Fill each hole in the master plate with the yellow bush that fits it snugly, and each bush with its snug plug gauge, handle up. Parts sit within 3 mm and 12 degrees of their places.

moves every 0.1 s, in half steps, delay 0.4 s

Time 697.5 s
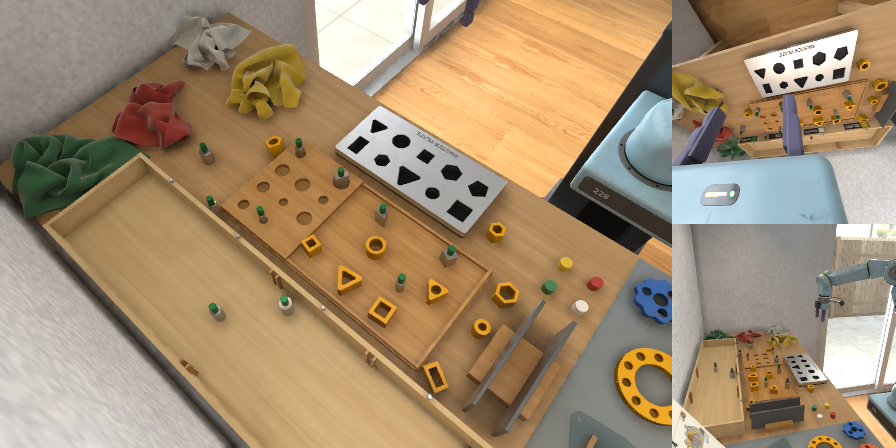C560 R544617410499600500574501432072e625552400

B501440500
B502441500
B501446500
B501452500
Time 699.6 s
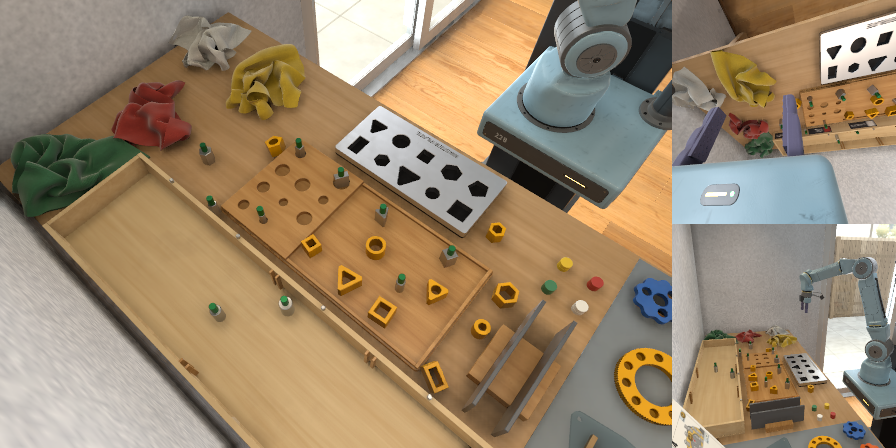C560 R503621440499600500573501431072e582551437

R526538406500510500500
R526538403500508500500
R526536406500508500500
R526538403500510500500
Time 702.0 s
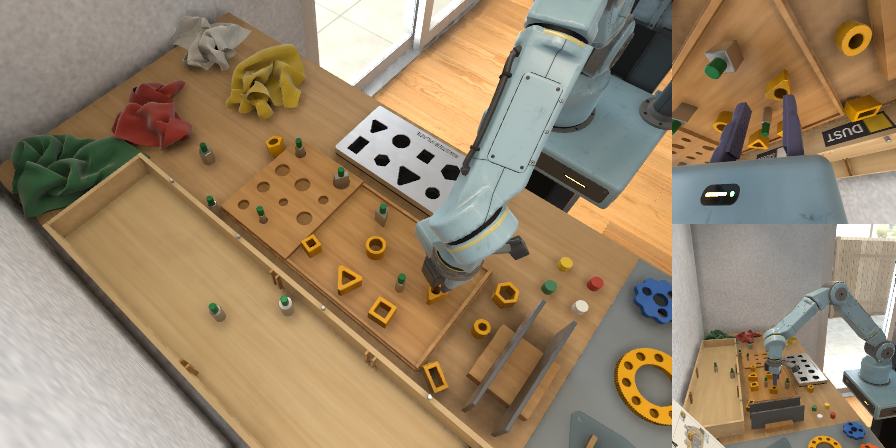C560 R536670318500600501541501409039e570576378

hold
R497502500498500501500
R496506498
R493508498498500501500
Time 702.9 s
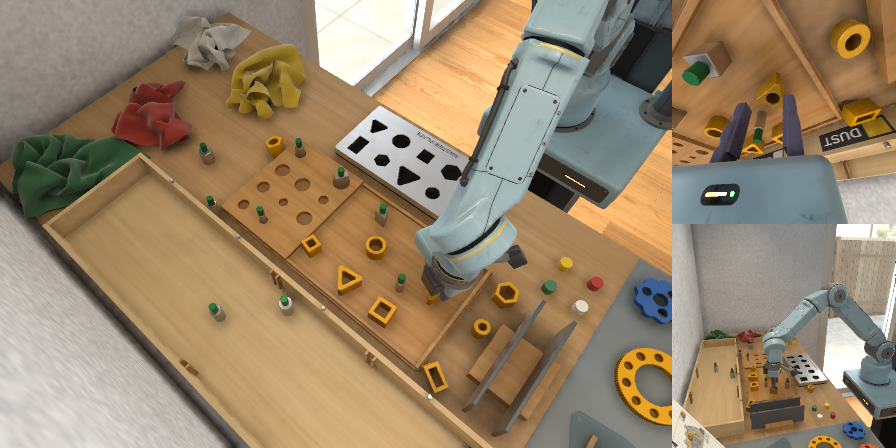C560 R535673316499600499541500409039e569578376

R498506501
hold
R500500503
hold
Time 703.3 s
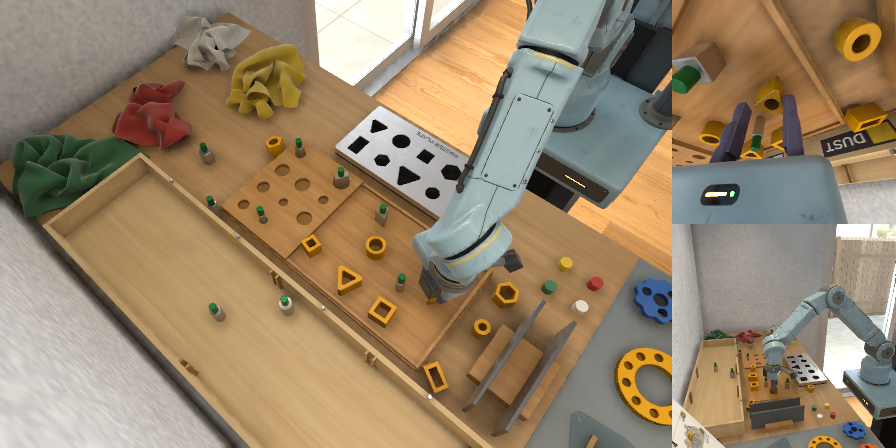C560 R535676316499600499541500409039e568579375

R500494500
R499488498
R500482500
R500478500
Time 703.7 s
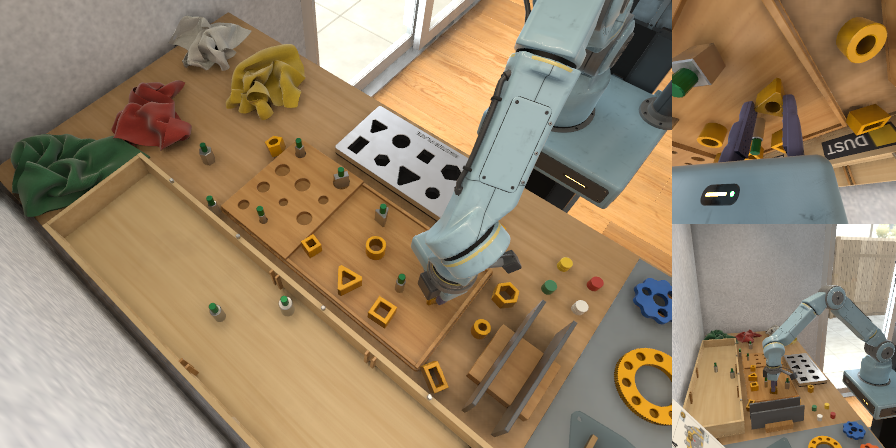C560 R535677316499600499541499409031e568580375

R500484500
hold
hold
R498486507
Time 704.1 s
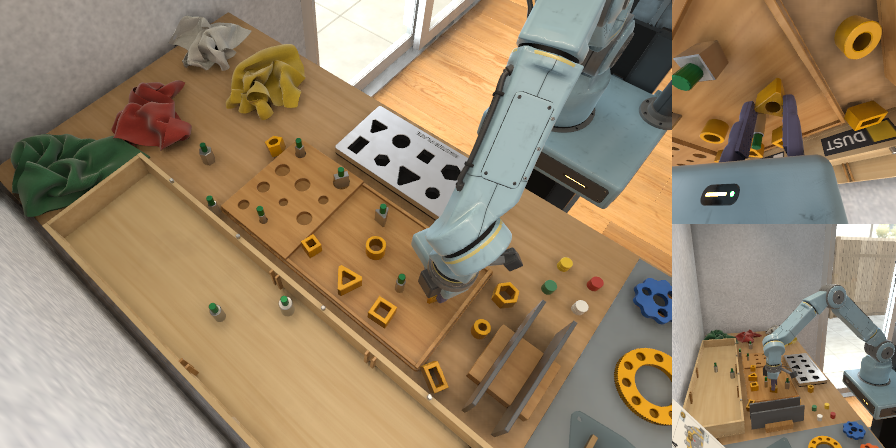C560 R535674316499600499541499409031e568578376

R496470518
R490466549
R484472576500502500500
R479482593
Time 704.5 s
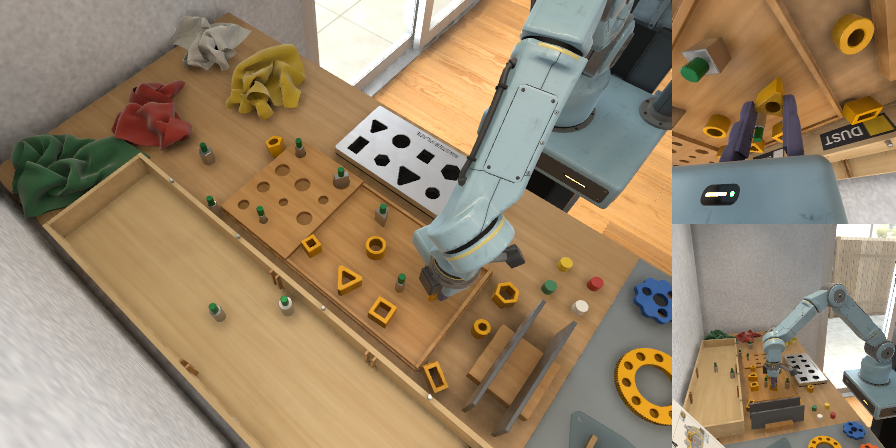C560 R535672316499600499541499409031e569578376

R476490600500502500500
R476498603502504499500
R477498604
R479500603500502500500
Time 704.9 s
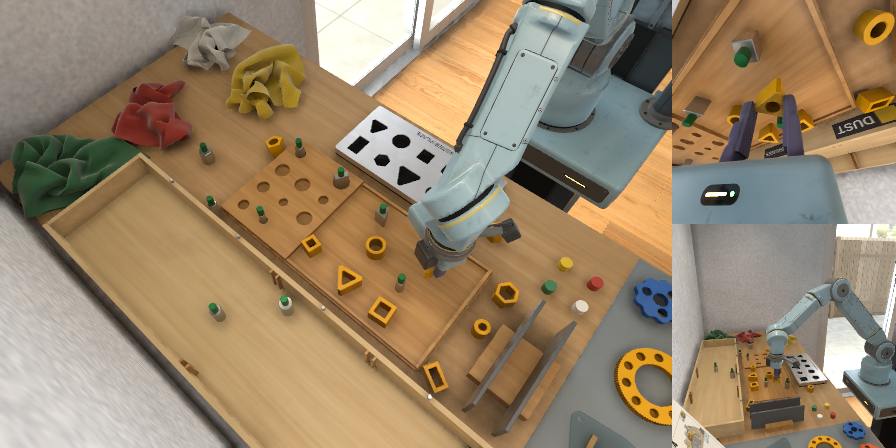C560 R532666326499600499540499408031e570571384

R477500604500502500500
R476500605500504500500
R474500604
R476498603502502499500
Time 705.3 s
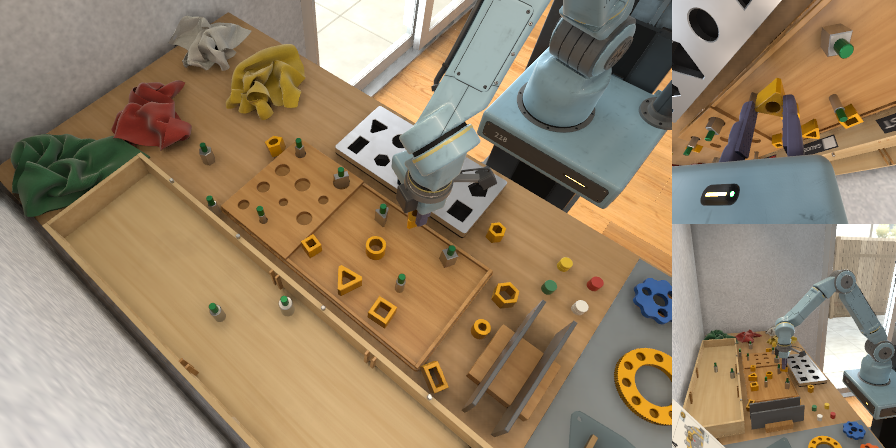C560 R527665349499600499538499408031e570564397

R476500603502502499500
R477502604500504500500
R478504601500504500500
R480510594
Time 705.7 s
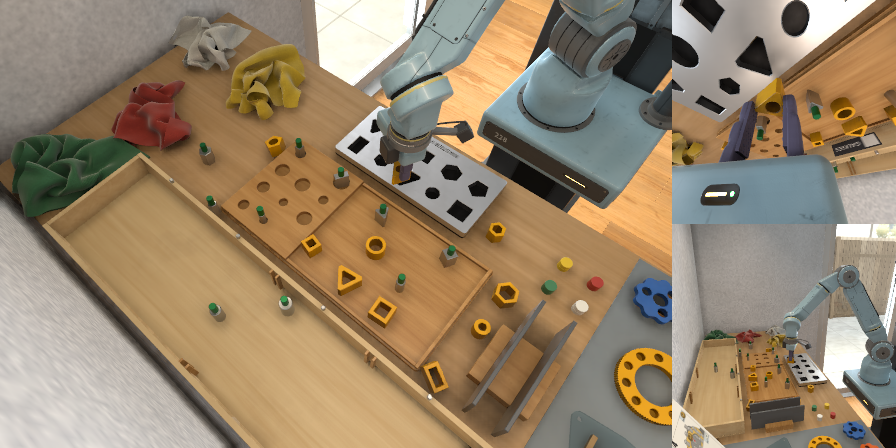C560 R522665372499600499536499407031e570560409

R482520580
R488526550500502500500
R495522519
R498514504
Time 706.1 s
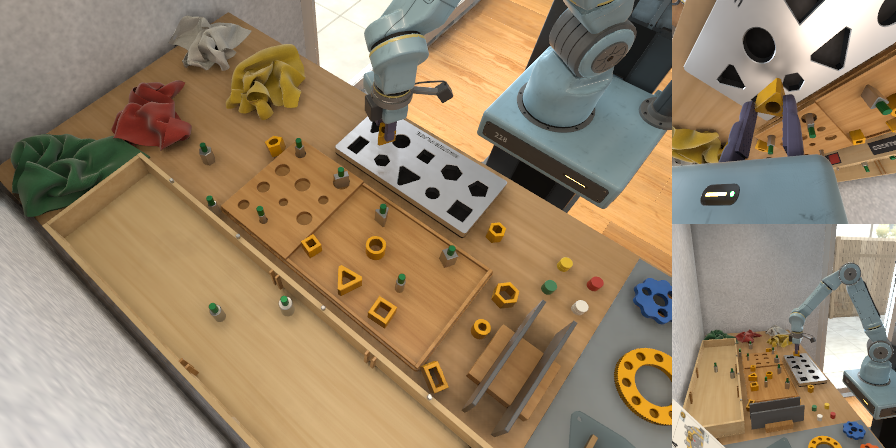C560 R517665395500600499534499406031e569558420

hold
hold
hold
hold
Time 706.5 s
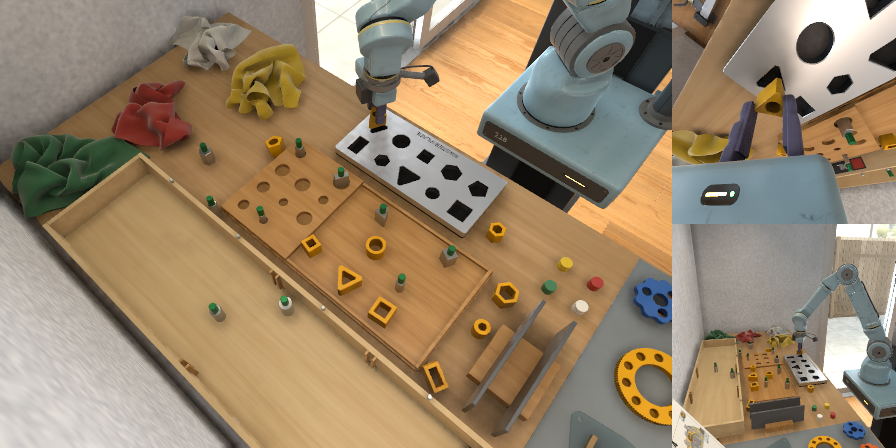C560 R514670406500600499533499406031e566559424

hold
R503502500
R506504501503500500500
R507506502503502500500
R504506502501502502500
R502508503
R501510502
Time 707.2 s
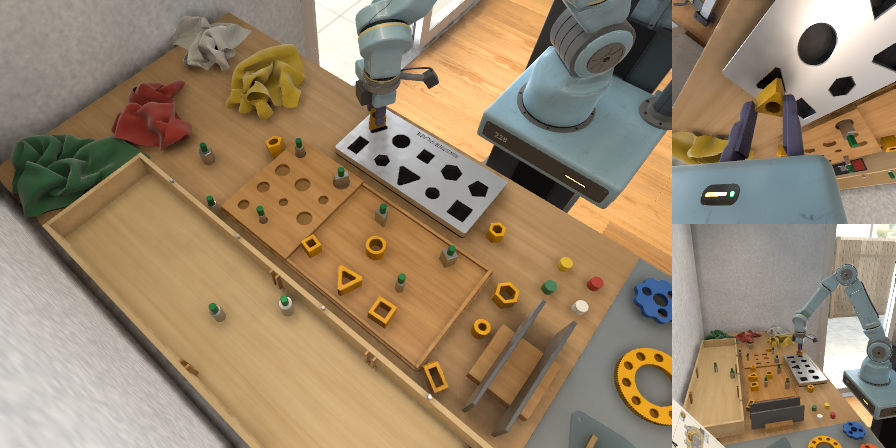C560 R514671407500600499533499406031e565559424

R500512500e490506503
R500512500e490506503
R500514500e492506499
R502516499e490508497
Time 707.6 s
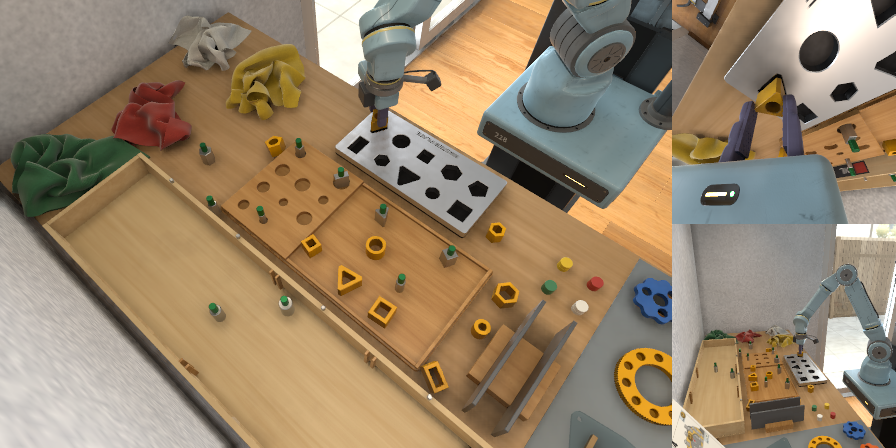C560 R515672407499600500533501405031e565559423

R502514499e490506497
R500508500e493504498
Re496502498
hold
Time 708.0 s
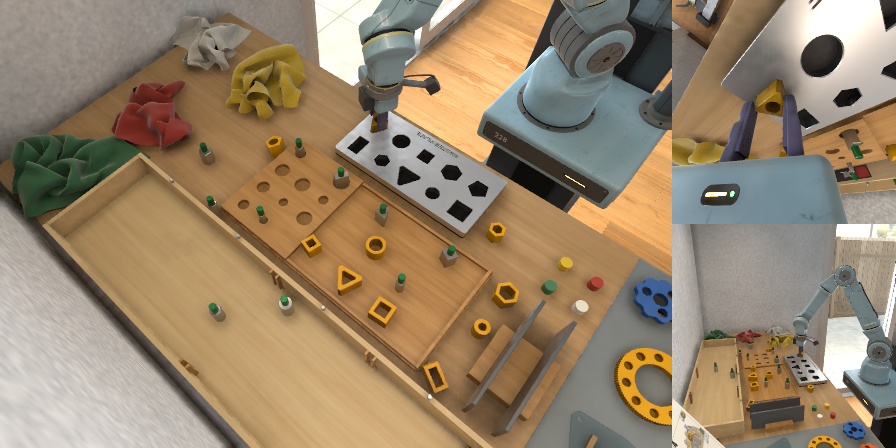C560 R515675407499600500532501405031e563560423

hold
hold
R500502497500500500515
R502502496500500500508
hold
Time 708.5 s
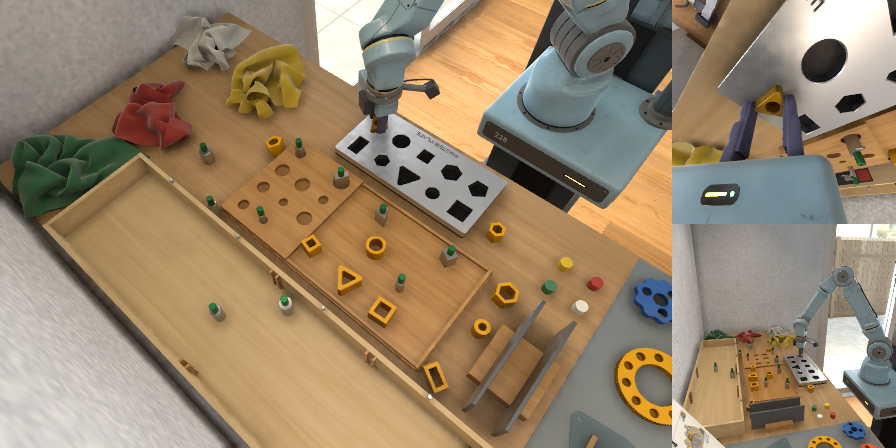C560 R515677407499600500532501405031e562561423

hold
hold
hold
hold
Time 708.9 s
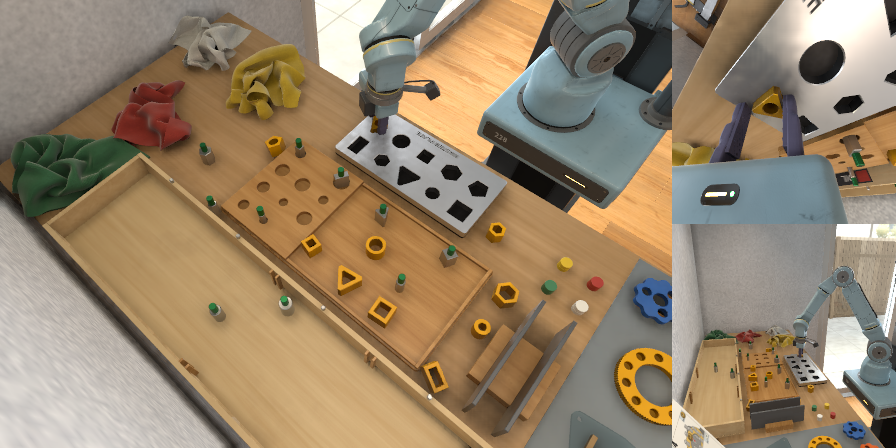C560 R515677407499600500533501405039e562561422

R496480498
R489460499
R468452492496504495500
R440452486494506489504
R417464481492506486500
R402478478490508487500
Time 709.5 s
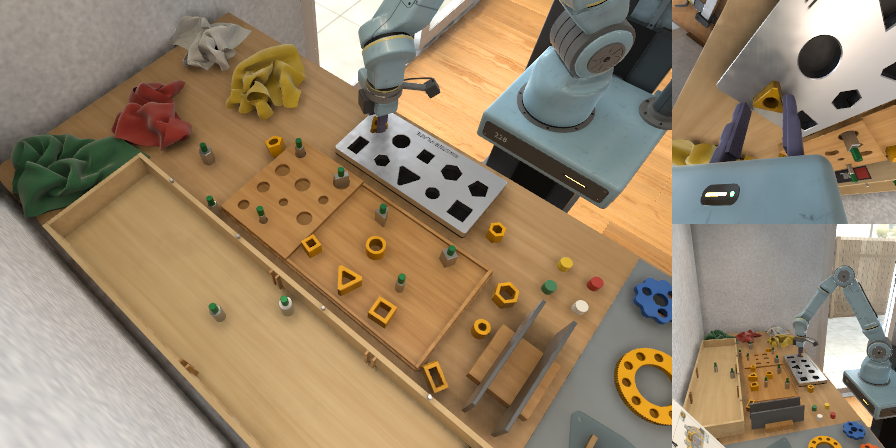C560 R515674406499600500532501405039e563561423

R393492474490508487500
R392498475489508486500
R396502477487508487500
R402504478489508489500
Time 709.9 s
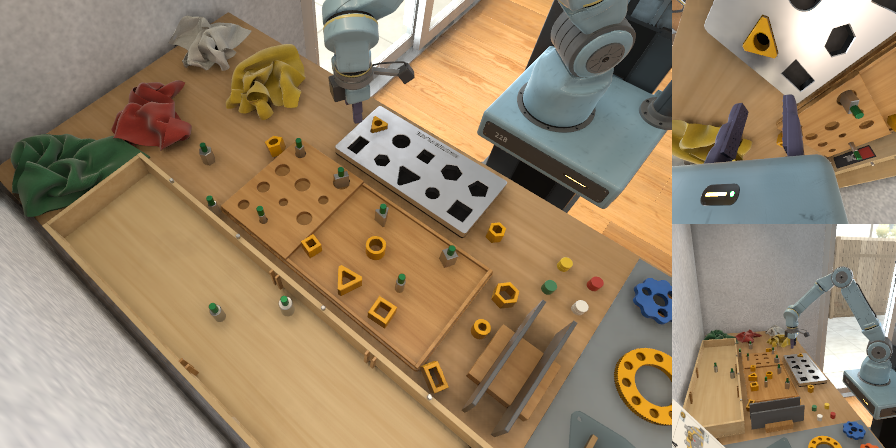C560 R500665403506600495528494404043e560562424

R410514479491508489500
R417526481493506491500
R442532487493504495500
R472530494
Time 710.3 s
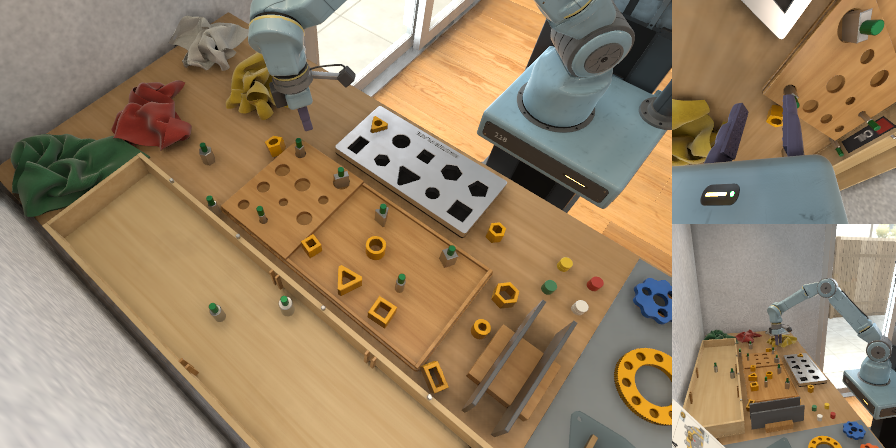C560 R477664398516598487521484404043e542577424

R490518497500502500500
R497508500
R500502500500500500500
hold
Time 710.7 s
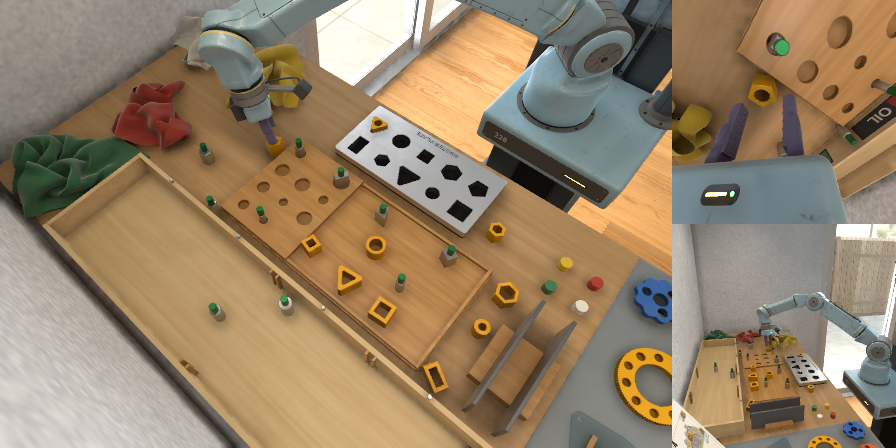C560 R462669394521596481516478404043e528596422

hold
hold
hold
R501504502498500501500
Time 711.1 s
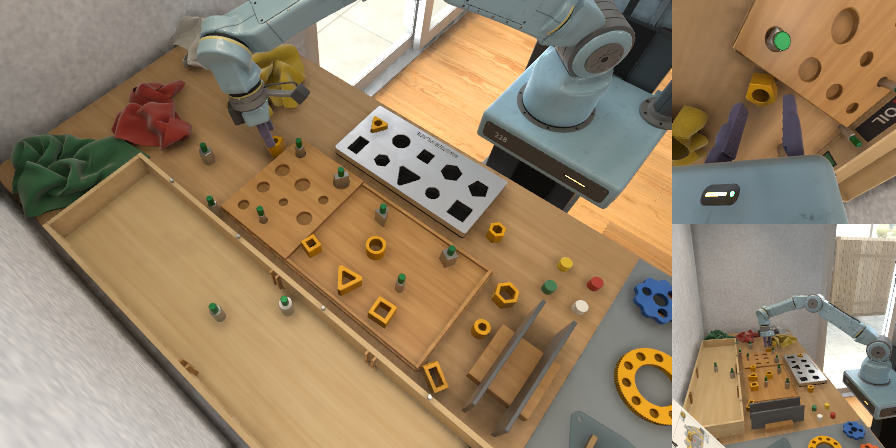C560 R461671394521596481516478404043e526599421

R504506505
R503508508500500503500
R502510506500502503500
R502518503
R501524502
R500522500
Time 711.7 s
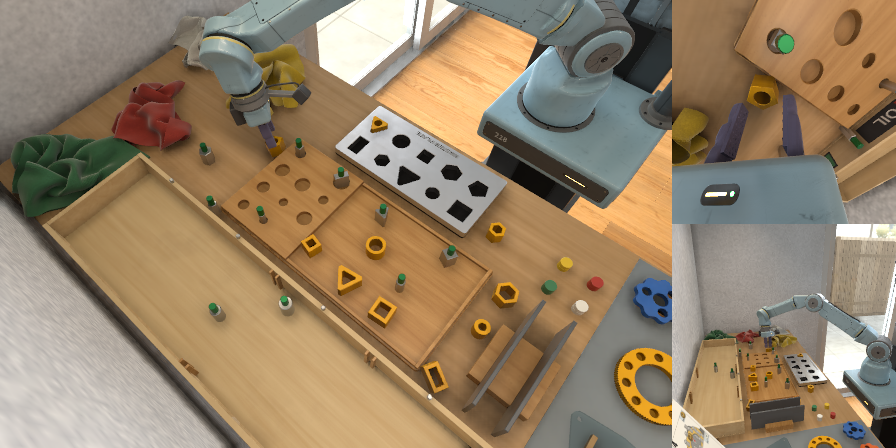C560 R462672395521596481516477404043e527598422

R498514501500500500460
R498506501500500500460
R500502503500500500460
R501500502500500500464
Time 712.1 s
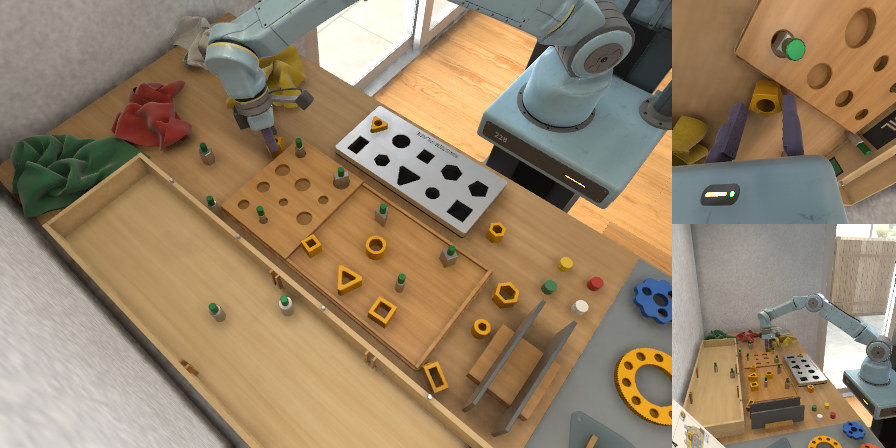C560 R462676395520596480516477404043e527598423

hold
R500496500
R500490500
R500480500
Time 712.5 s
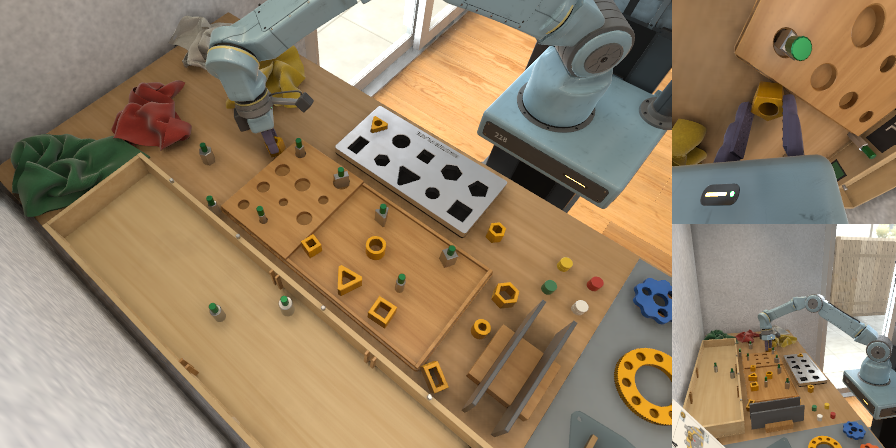C560 R462678396520596480516477404035e526599423

R500476500
R500484500
hold
hold
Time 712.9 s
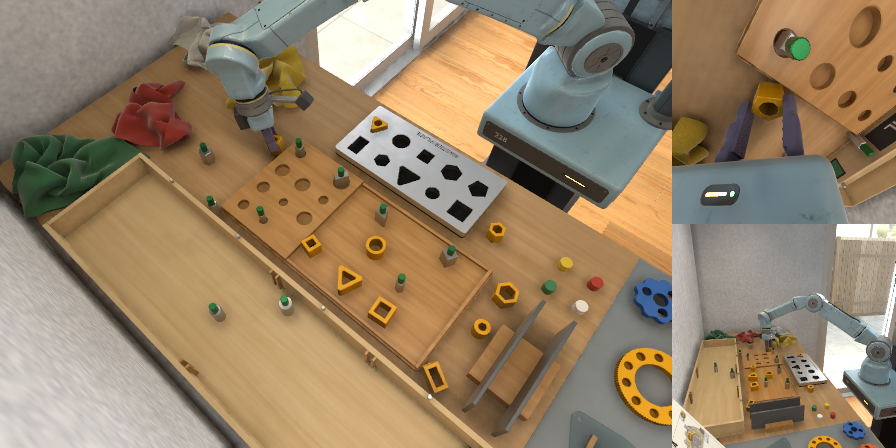C560 R462676396520596480516477404035e526599423

R502482499
R506460498
R522442493502502503500
R543440487504504505500
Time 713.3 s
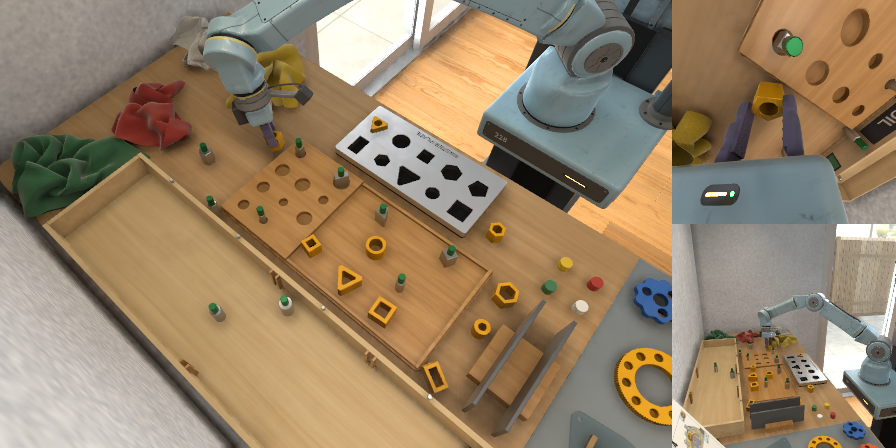C560 R462673396520596480516477404035e527597423

R570450479505504503500e560422499
R586470473505504503500
R596486470505506503500
R601494470507506505500
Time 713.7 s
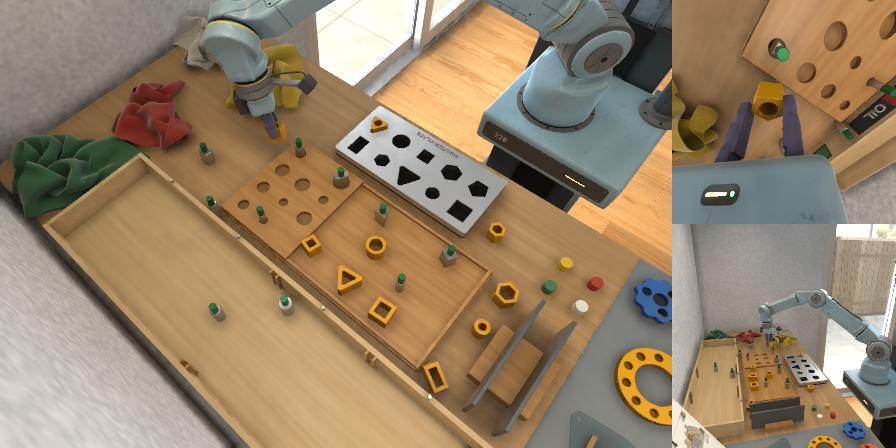C560 R466664395518597481515478403035e530592423

R601500470507506505500
R601500470507506505500
R599498471508506504500
R602498471507504502500
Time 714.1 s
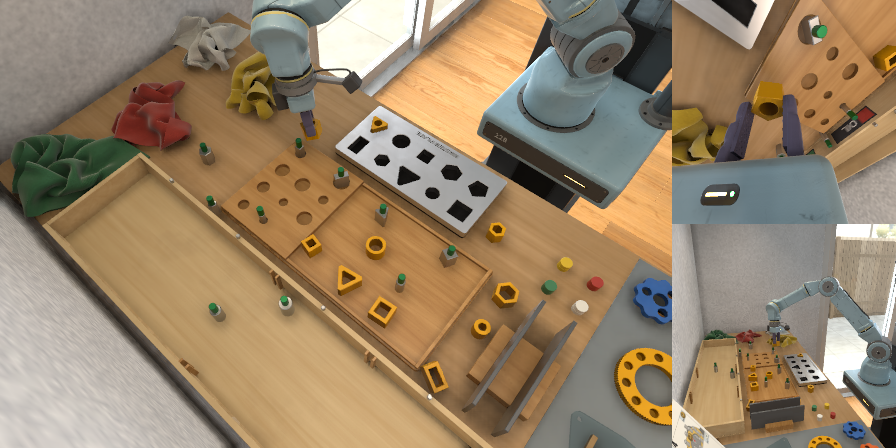C560 R485659389514598484511482402035e545575422

R602500471505504503500
R601500470507506505500
R599498468507506505500
R601500470507506505500
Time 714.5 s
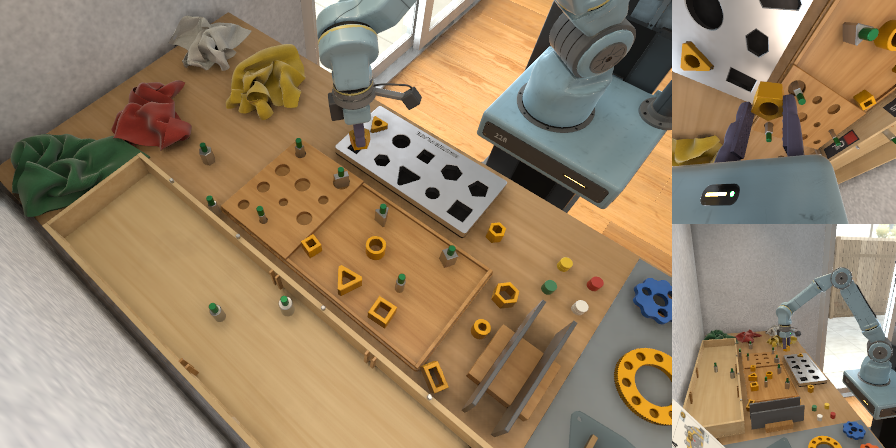C560 R507658382509599488507488401035e561563418

R599500471507506505500
R599500471505504503500
R597508472505504503500
R592522474507506505500
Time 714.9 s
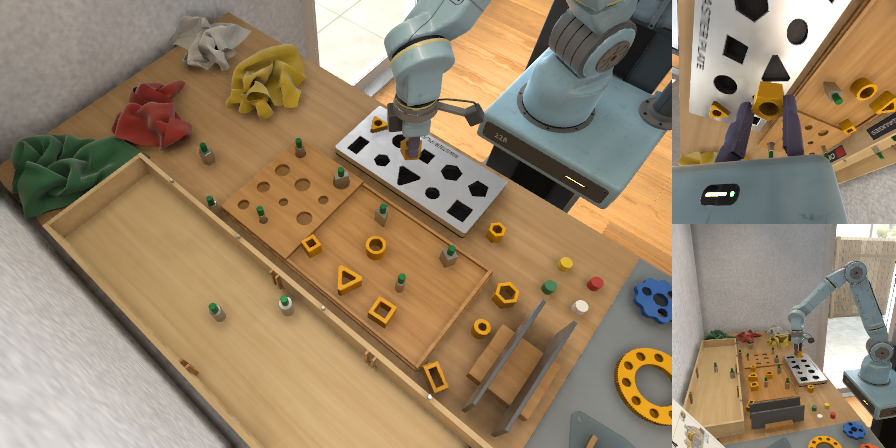C560 R529659376505600492503492400035e576556415

R568542480505504503500
R543554487504502502500
R521548494
R509532498500502500500
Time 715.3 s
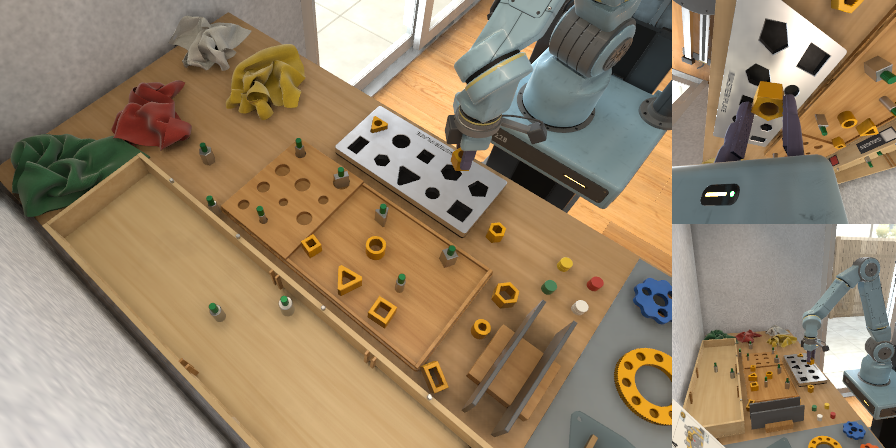C560 R551660369501600496499496400035e589551413

R502516499
hold
R500500500
hold
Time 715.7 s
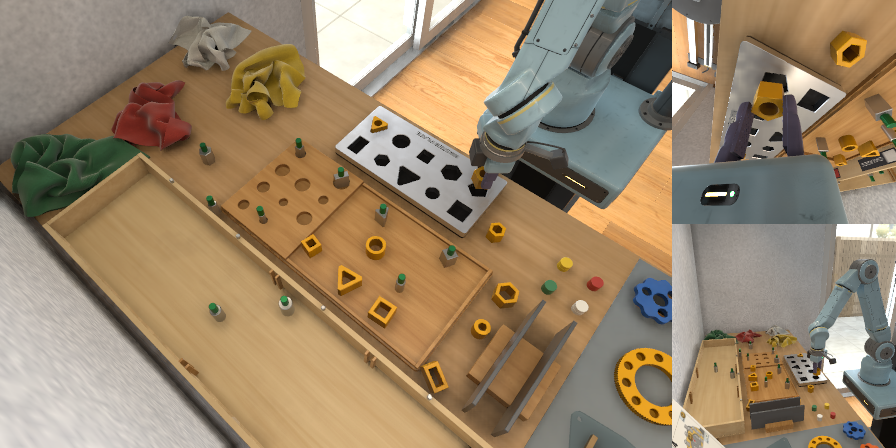C560 R560670367499600499498499400035e589553406

hold
R499500498
R498502497
R498506497
R498506497498500501500
R499508498
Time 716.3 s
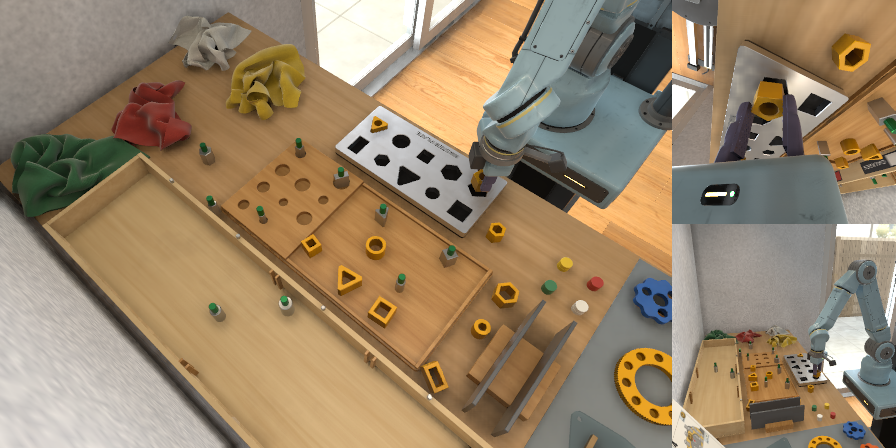C560 R560672367499600499497499400035e588554405

R500510500
R500510500
R500510500
R500512500
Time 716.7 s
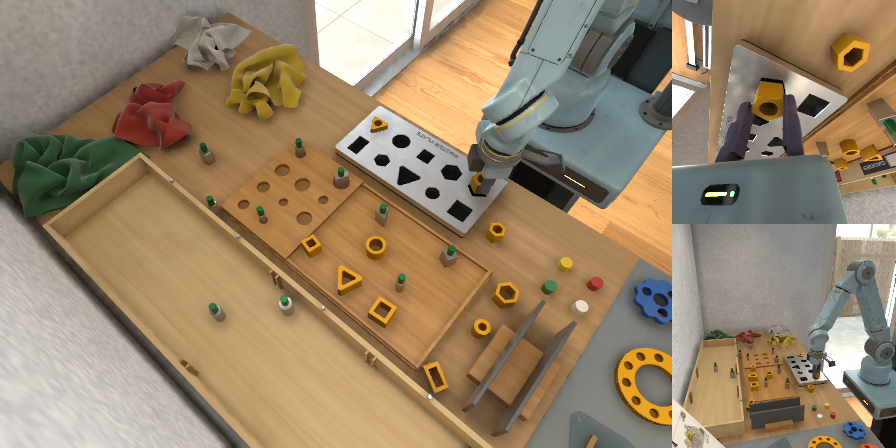C560 R559672366499600498497498400035e587554404

R500518500
R500514500
R500510500
hold
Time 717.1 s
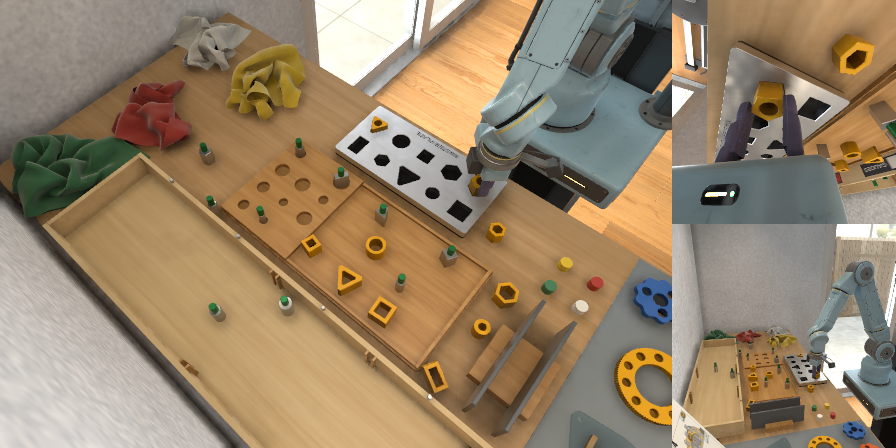C560 R559674366499600498497498400035e586555403

hold
hold
R500500500500500500514
R500500497500500500508
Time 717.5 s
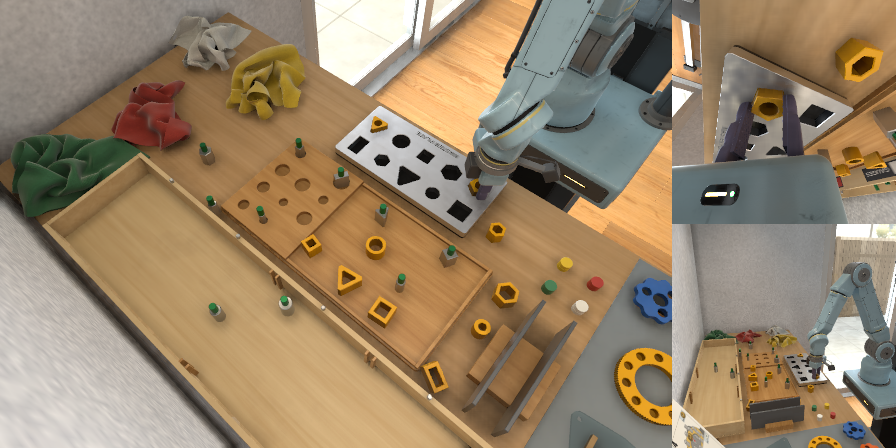C560 R559678366499600498497498400035e584557401

hold
hold
hold
hold
hold
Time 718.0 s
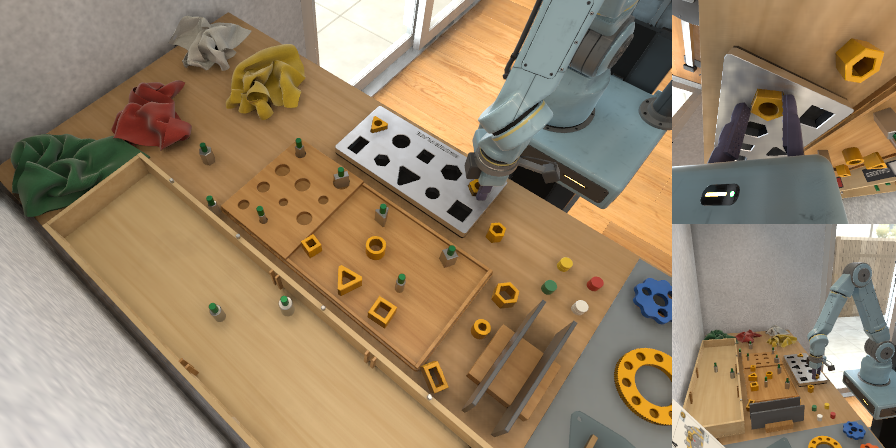C560 R559678366499600498497498400043e584557400

R500486497
R500474490
R503472468500496500500
R504480441502494499500e496506485
R506490419502492496500e487516467
R506496407501492494500
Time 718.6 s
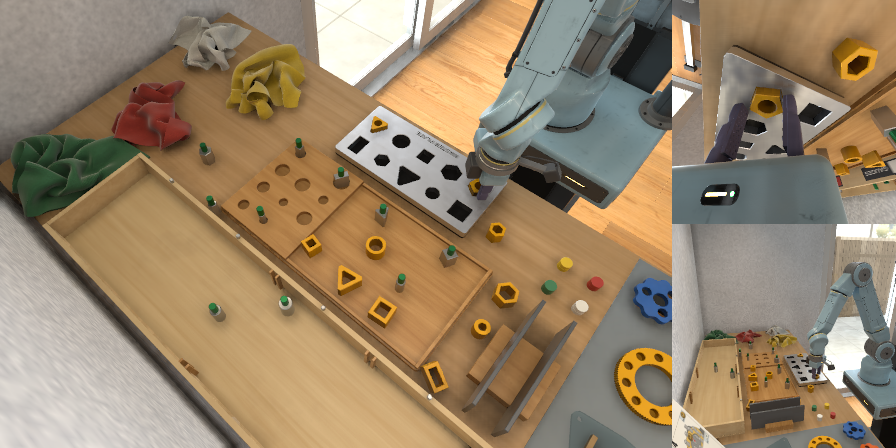C560 R559676365499600498497498400043e585556401

R508498397501492494500
R507498398501492494500
R508500400501490494500
R508500400500490497500
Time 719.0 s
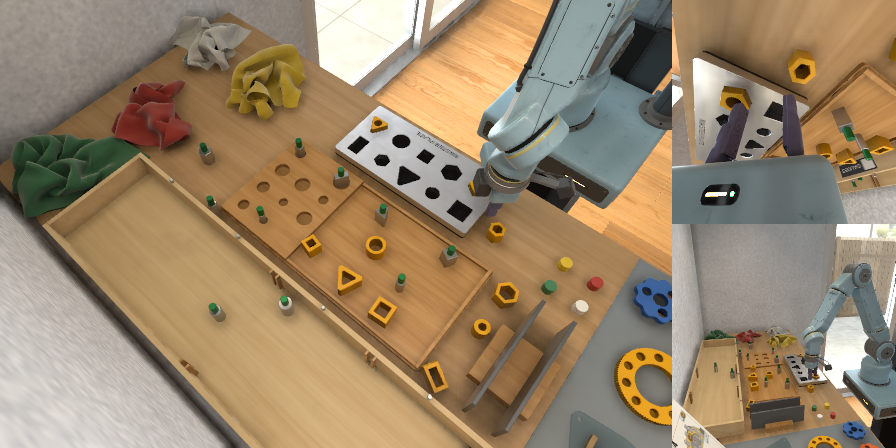C560 R560672351501600499502499400043e585557398

R507502408500492497500
R505504422500494497500
R503510449
R502512476
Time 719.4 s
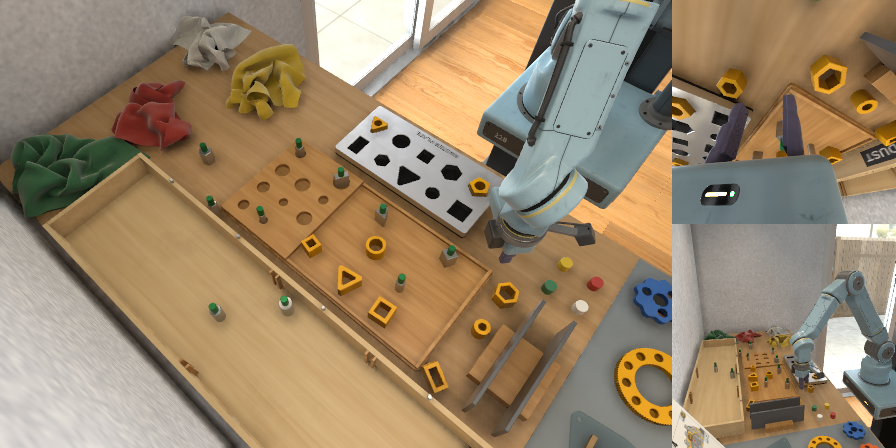C560 R562671329505600500508500400043e582564386

R499508493499500498500
R499504498
hold
hold
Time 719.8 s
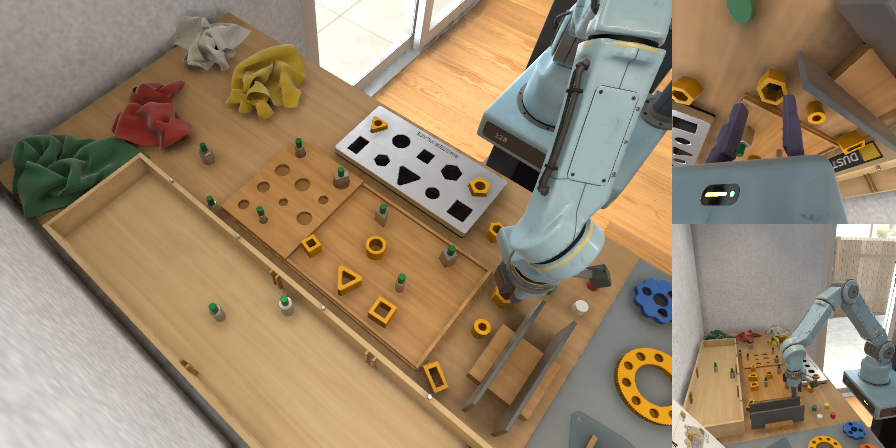C560 R563673314506600501512500401043e581572375

hold
R502508499498500501500
R502514499
R500520497
R499522498
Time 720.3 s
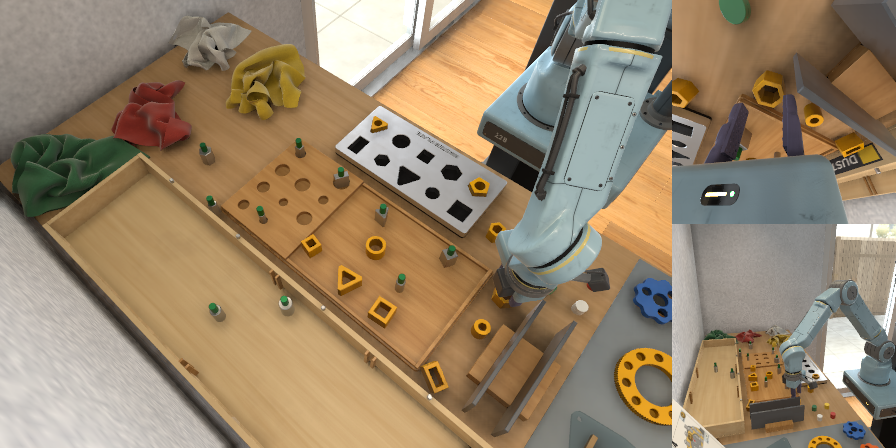C560 R563673314507600501512500401043e580573374

R500518500
R501512502498500501460
R501506502498500501460
R498502501500500500460
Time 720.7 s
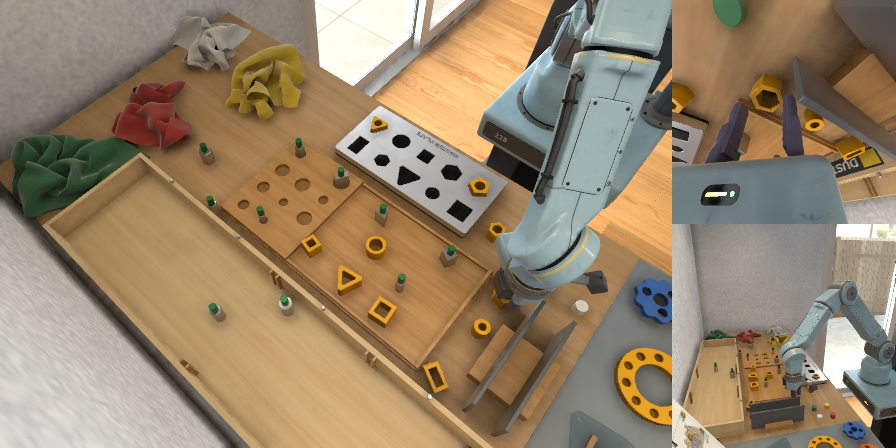C560 R563676313506600500512499401043e580574373

R498500501
hold
R500494500
R500488500
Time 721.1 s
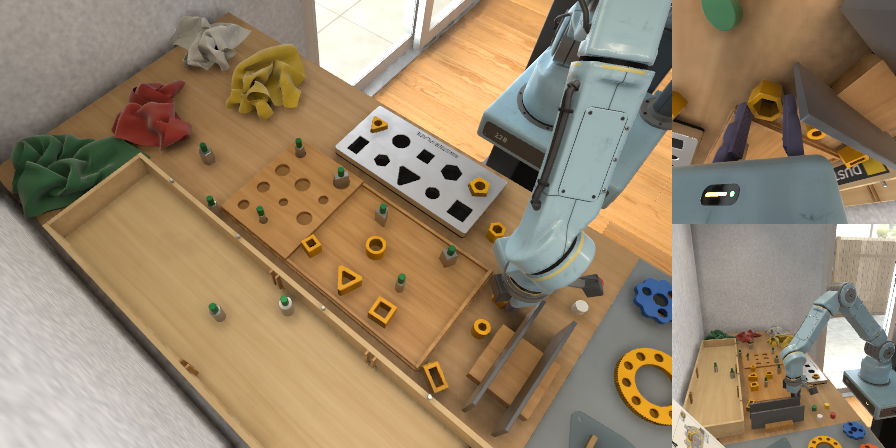C560 R563679314506600499512499401035e580575372

R500482500
R500478500
R500484500
hold
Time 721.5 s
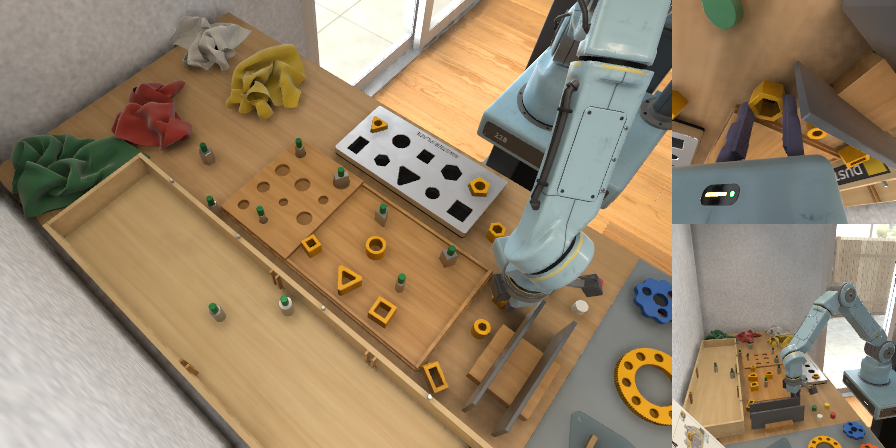C560 R563679314506600500512499401034e580575372

R500500500
hold
R501498502
R499486506500502500500
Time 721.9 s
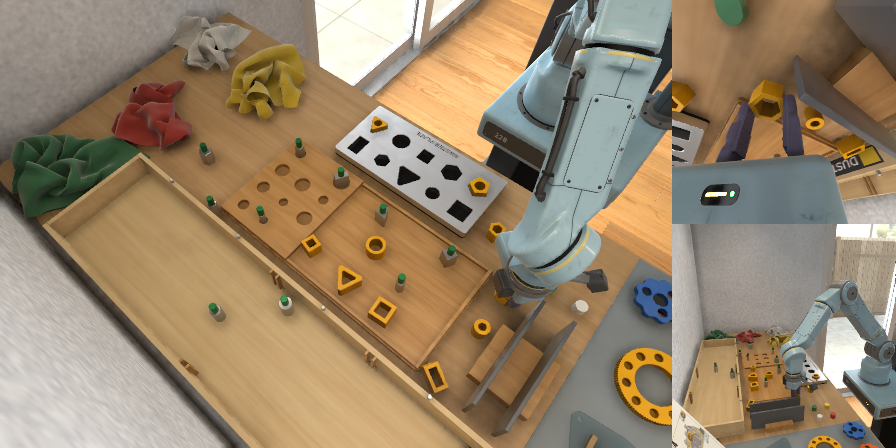C560 R563675314506600500512499401034e580573374

R495474514
R488468540500506500500
R483472566502510499500
R478480586502514499500
R476490593503514500500
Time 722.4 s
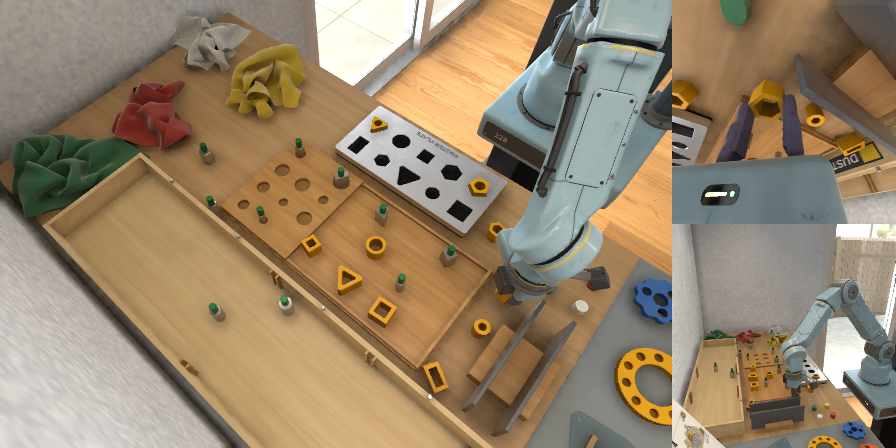C560 R563673315506600499511499401034e581572375

R476496595501514502500
R477498597500514500500
R476500595502514499500e496476556
R476500595502514499500
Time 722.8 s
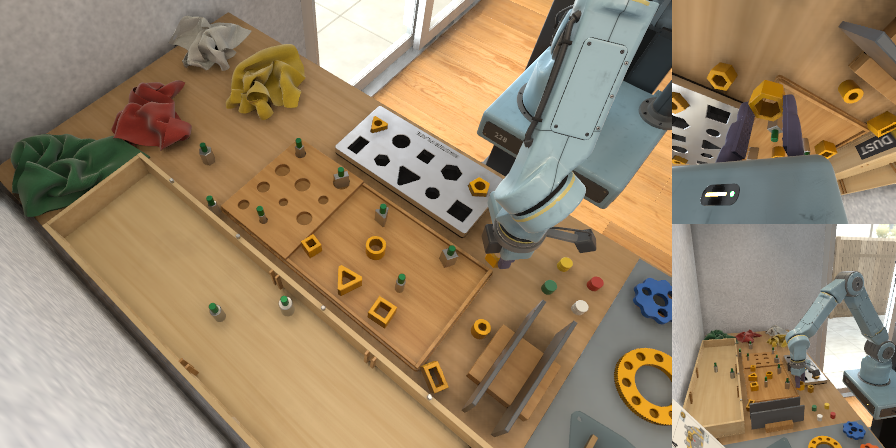C560 R559668330506600499503499400034e582565385

R476500595502514499500
R477500594500512500500
R478506586500512500500
R481512573502510499500
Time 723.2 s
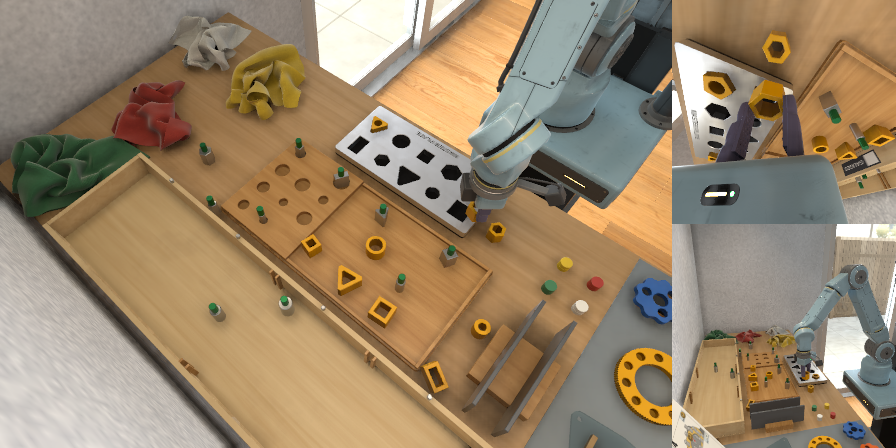C560 R553667351506600499492500400034e582559397

R489516547
R494518522501502502500
R498512507
hold
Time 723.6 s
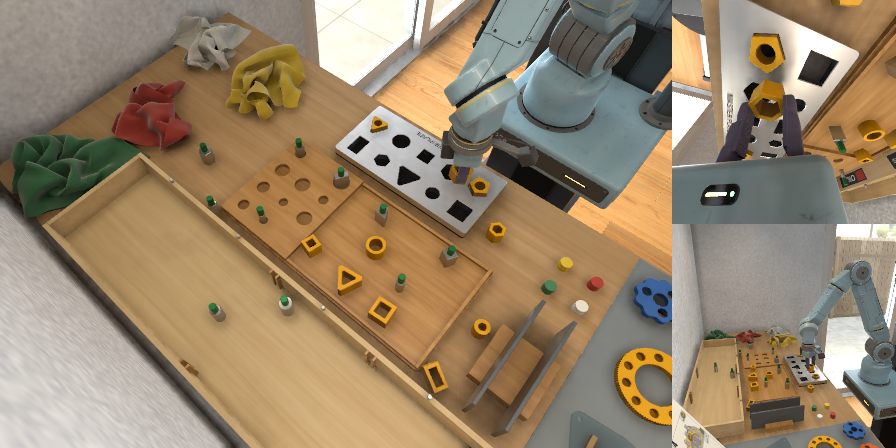C560 R548668371507600498483499401034e582555408

hold
hold
hold
hold
